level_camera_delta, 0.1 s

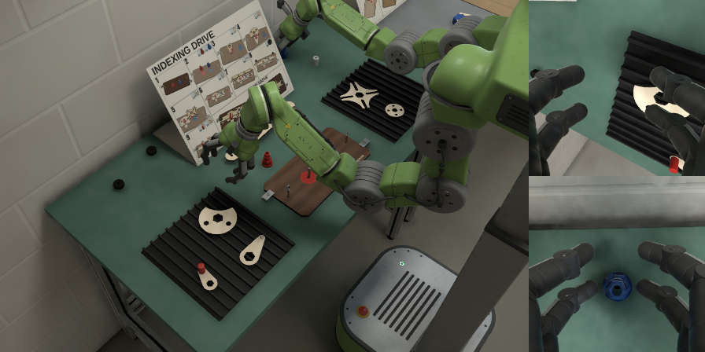R 51 1073 1438, -38 86 34, 66 0 75, 34, tips 18 -25 146, 18 25 147, -18 25 147, -18 -25 147. L -107 989 836, -43 90 7, 77 41 -48, 52, tips 18 34 147, 18 -34 147, -18 -34 147, -18 34 147. Base. Camera 1114, 0 78 63, 100 0 0

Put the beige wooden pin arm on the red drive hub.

R500506501500500500500t500500500i500500499m500500499r500500499 L500500500500500500501t500500500i500499500m500499500r500501500 B500500500
